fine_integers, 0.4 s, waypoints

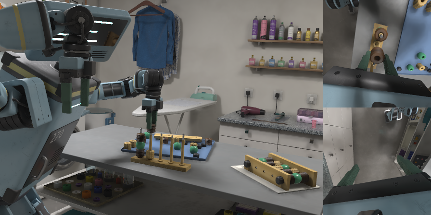R 308 -379 1193, 0 0 -100, 0 100 0, 110. L 395 292 1012, 0 -1 -100, 30 95 -1, 38. Base. Camera 644 -1252 1338, -13 98 -15, 99 14 4
30793,-37933,119319,2,-31402,-13,11000,39512,29218,101242,-4772,-31043,83,3771,0,0,0

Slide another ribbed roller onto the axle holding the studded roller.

30705,-37921,119308,5,-31425,1,11000,39512,29218,97242,-4773,-31051,75,2540,48,-21,-1
